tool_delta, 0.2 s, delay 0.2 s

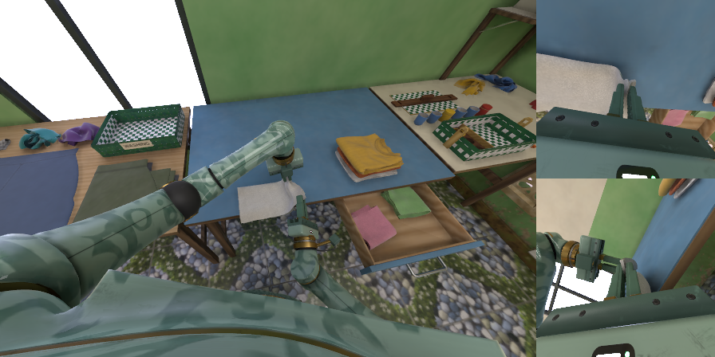R 108 519 285, 0 -14 99, 61 79 11, 4. L 68 524 379, 18 98 8, 96 -19 19, 8. Base. Head 9 54. Camera 1371, 0 81 58, 100 0 0

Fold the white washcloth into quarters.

R494472498509501467496 L501485484492500500498
